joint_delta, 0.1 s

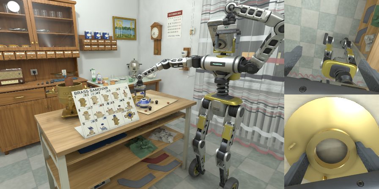R joints 79 73 -119 42 120 -62 -70, 345 -673 34, 0 0 -100, 54 -84 0, 90. L joints 158 33 -112 94 146 -107 58, 307 147 528, 0 0 -100, 0 -100 0, 110. Torso joints 467. Base. Camera 1356 670 524, -59 -76 -27, -79 61 -1

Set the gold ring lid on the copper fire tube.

R563533505545439464531490 L501502500502500500500500 B500500500
